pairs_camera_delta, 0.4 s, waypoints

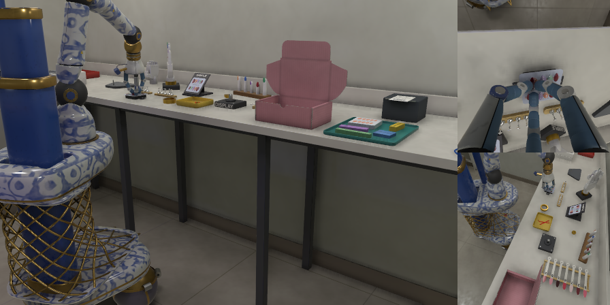R -411 -270 1918, -6 86 51, -34 -50 80, 9, tips 0 -11 146, 9 5 146, -15 9 147. Base. Camera 1153, -1 -95 -30

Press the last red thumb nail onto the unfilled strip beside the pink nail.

position x=-1 y=+1 z=+0 rotation rx=-0.1 ry=-3.9 rz=-1.2 grip=+1 thumb thumb_x=+0 thumb_y=-1 thumb_z=+0 index index_x=+0 index_y=+0 index_z=+1 middle middle_x=+0 middle_y=+0 middle_z=+0
